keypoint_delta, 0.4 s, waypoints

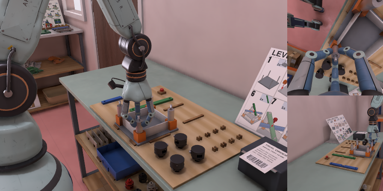R -30 429 720, 0 100 1, 83 -1 55, 18, tips 0 -16 146, 15 9 146, -15 9 146. Base. Camera 517, -1 42 91, 100 3 0

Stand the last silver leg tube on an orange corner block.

R500501500407501439593499561t500439502i549529503m453527503
